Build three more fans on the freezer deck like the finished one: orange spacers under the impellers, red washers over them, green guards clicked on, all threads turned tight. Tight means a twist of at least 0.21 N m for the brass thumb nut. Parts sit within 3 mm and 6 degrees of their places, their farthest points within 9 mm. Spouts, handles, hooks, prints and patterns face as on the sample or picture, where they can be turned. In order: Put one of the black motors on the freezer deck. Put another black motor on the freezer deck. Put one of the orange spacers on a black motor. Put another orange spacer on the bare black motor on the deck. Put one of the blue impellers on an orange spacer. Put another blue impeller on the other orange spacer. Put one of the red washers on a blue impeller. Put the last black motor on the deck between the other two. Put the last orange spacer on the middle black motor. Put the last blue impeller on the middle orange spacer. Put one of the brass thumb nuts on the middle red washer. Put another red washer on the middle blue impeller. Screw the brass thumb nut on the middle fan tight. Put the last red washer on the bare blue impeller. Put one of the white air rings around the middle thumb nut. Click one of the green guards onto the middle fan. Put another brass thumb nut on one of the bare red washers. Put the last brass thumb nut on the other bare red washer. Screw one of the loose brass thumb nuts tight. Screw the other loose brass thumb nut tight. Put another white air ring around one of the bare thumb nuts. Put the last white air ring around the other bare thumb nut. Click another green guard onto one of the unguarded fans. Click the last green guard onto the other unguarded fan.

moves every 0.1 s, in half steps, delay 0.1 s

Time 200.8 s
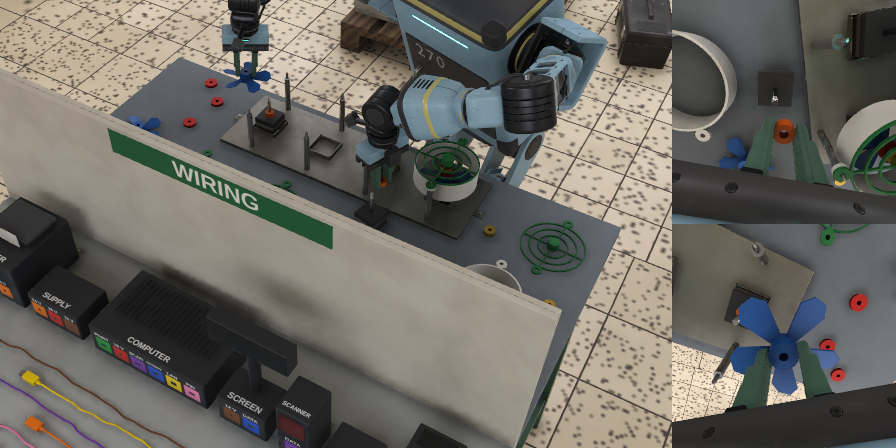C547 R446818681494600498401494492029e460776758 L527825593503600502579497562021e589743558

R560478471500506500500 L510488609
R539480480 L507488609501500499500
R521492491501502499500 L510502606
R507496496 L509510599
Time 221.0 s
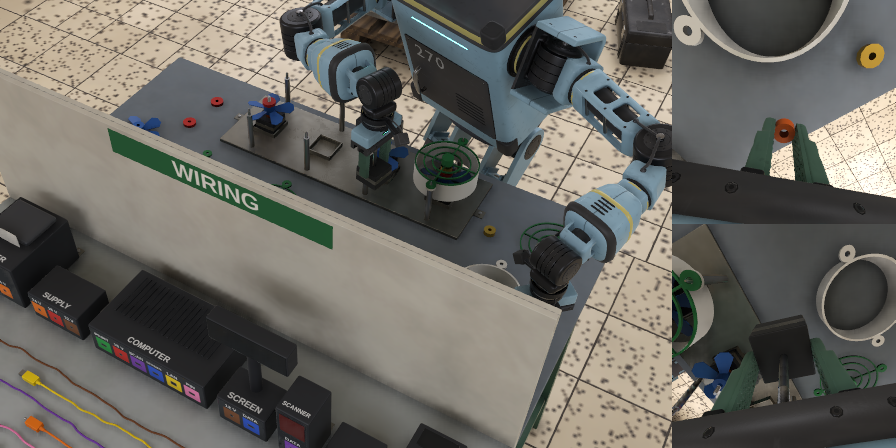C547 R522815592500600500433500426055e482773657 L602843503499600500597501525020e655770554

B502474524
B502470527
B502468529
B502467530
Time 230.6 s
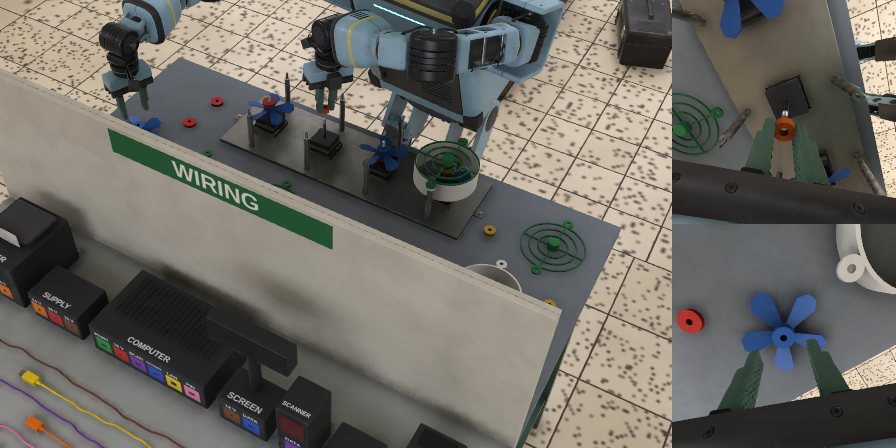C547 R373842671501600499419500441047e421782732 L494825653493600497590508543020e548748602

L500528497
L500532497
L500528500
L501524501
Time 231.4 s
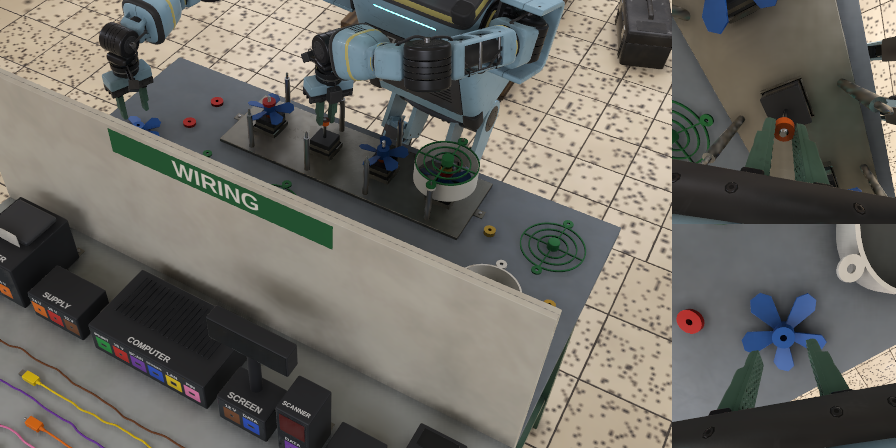C547 R373842671501600499419500441047e421782732 L494835653493600496590508542020e547753602

L497538500505498490500
L499542499506500492500
L499538499503500494500
L500526500
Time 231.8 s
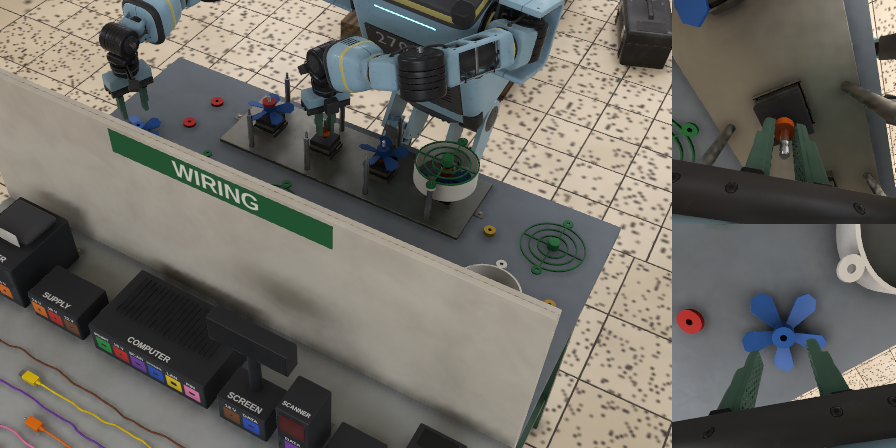C547 R373842671501600499419500441047e421782732 L494844653499600499590501543020e544760602

L500516500
hold
hold
hold
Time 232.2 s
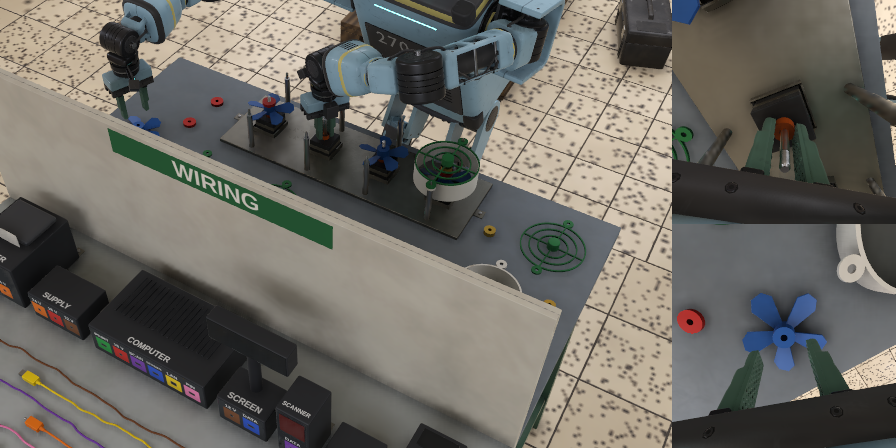C547 R374842671501600499419500441047e421782732 L494846653500600499590501543020e544762603

hold
L500500500
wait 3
R500518500499502501500 L500500500500500500514
R499536501
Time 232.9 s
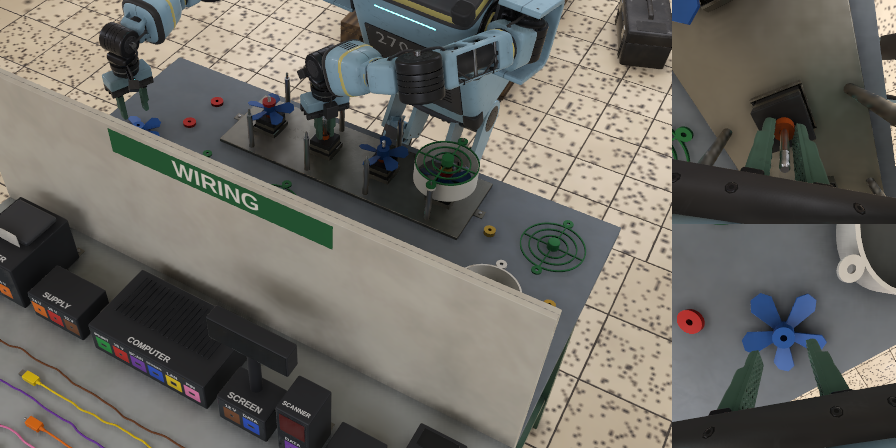C547 R373843671500600499419500441047e421782732 L494846653500600499590501543022e544762603

R500548503
R500550500501500501500
R500540500
R500524500500500500477 L500498500
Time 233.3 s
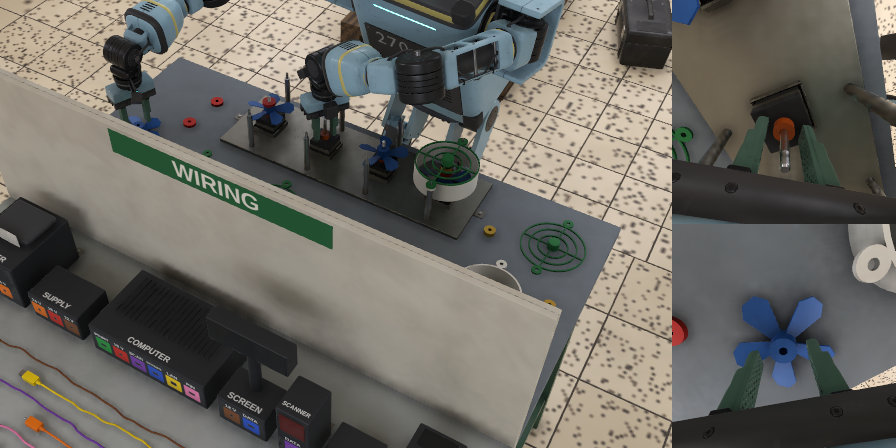C547 R373853671500600499419499441047e421786731 L494846653500600499590501543034e544762603

R500510500 L500490500
L500476500
L500450500
L503426497500500500514
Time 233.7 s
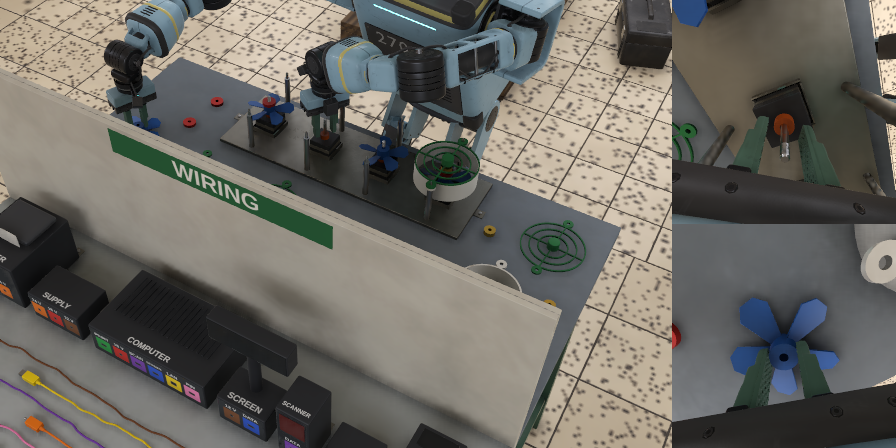C547 R373855671500600499419499442027e422787731 L494842653500600499590501543034e544760602

L515422483
L531432468500498500500
L551450449500494500500
R500498500 L567466431500492500500e581472446
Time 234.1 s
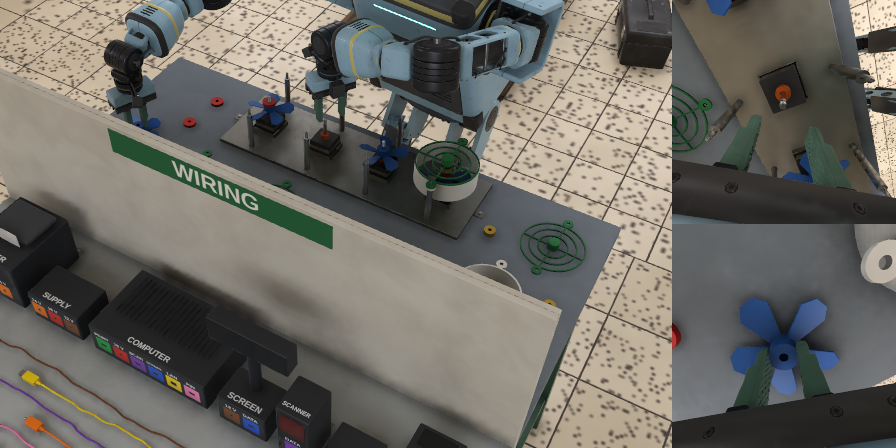C547 R373855671500600499419499442027e422787731 L499826648499600499590501544048e551752598

R501488499 L576476423501492499500e592474446
R506472497 L579482423500494497500
R524452496500496500500 L579488423499494499500
R547436494500492500500 L577490422500492500500
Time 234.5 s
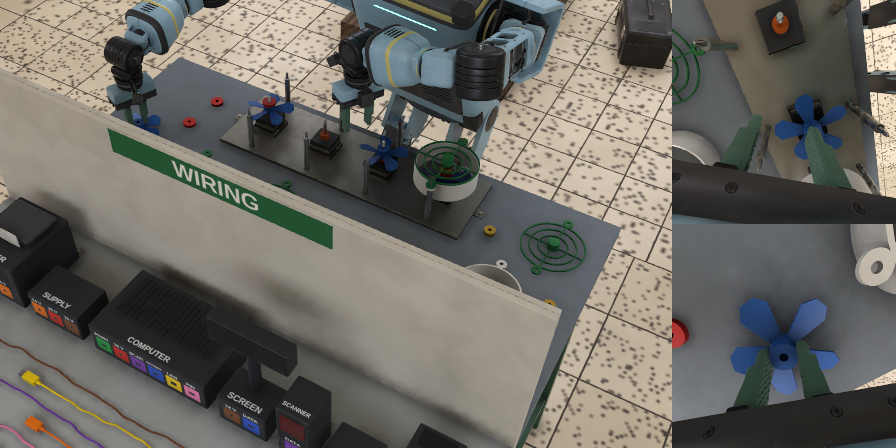C547 R375851671500600499419499441027e421786731 L515821632500600499587501549048e570746587

R570432492500488500500 L579494420500492500500
R584436490501486499500 L580498422499492499500e613504473
R594442488501486499500 L580500422500492497500e615506482
R595446487501486499500 L577502422500492497500e613514489
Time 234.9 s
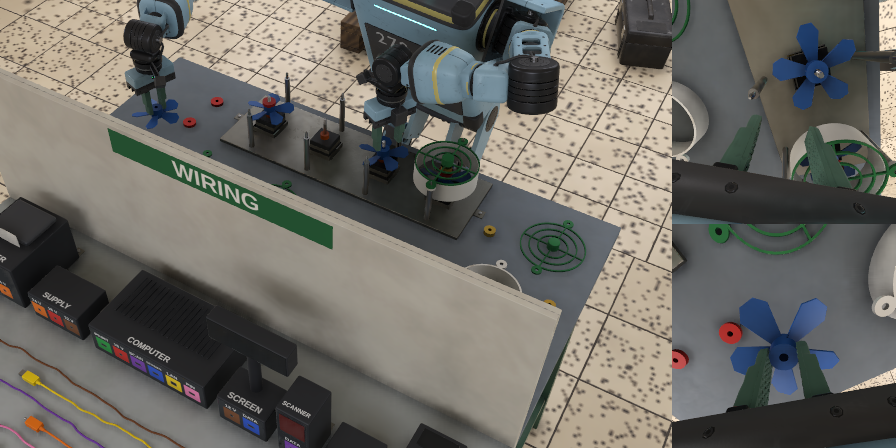C547 R390837669499600499425499434027e421781739 L533820614499600499584501554048e595747578

R598450487503484497500 L577506422500494500500e613520498
R599452486503484497500 L577510422500494500500
R602456486501484499500 L577512422499492499500
R601456484501484499500 L577512422499492499500
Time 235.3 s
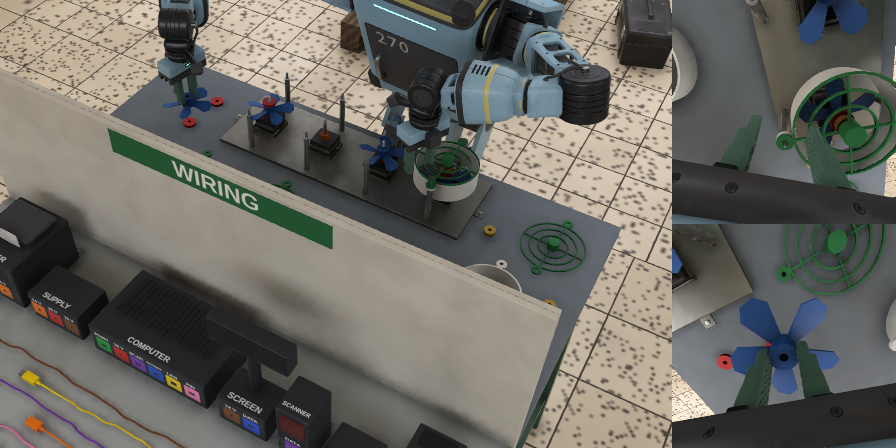C547 R411826666499600501433500426027e421778742 L550821597500600500581500559048e620752577

R601458484503484497500e496484479 L577516422499492499500
R604462485503484497500 L577518422500492500500
R607472485501484499500 L577520424500492500500e580528532
R609482485501482499500 L576522423499492499500e566524532
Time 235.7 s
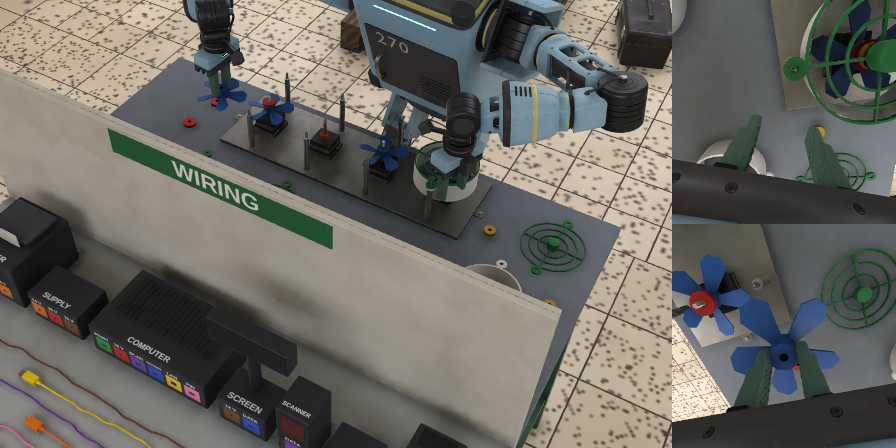C547 R434817663500600502443501418027e421775737 L567825580499600501577500563048e641760582

R608490486503482497500 L576522423499494499500e556526530
R607494485503482497500 L576524423499494499500e550528530
R608496483500484497500 L576526423500492500500e542524527
R611494483500484497500 L576526423500492500500
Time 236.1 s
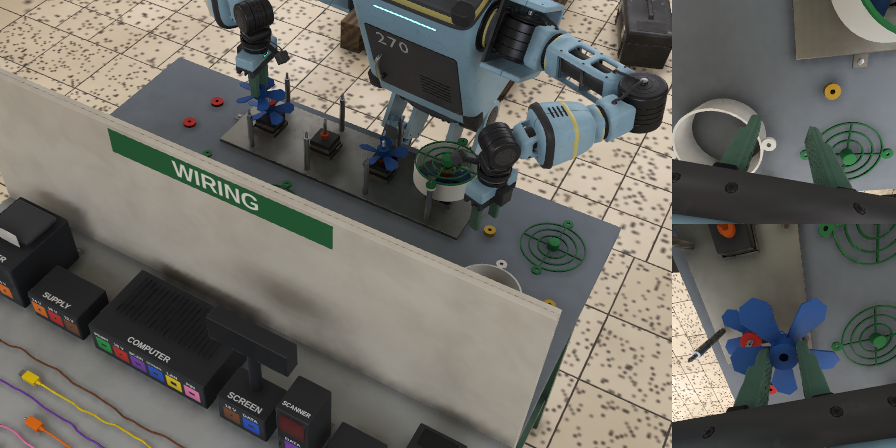C547 R457815659500600503454503411027e421774726 L584830563500600500574500567048e654766589

R609498485503482497500 L574530424499492499500
R607498485501482499500 L574530424497492500500
R599498486501484499500 L574532424497494500500
R589498487500486497500 L573532426500494500500
